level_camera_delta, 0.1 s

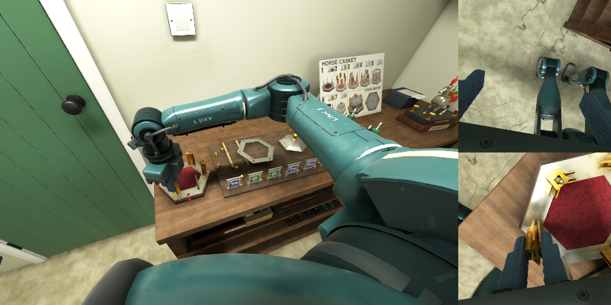R -165 408 292, 0 100 0, 17 0 99, 16. L -364 251 28, -1 100 0, 87 0 49, 110. Base. Head -29 43. Camera 484, 0 69 73, 100 0 0

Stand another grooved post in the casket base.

R500505500500500500484 L500500500 B500500500
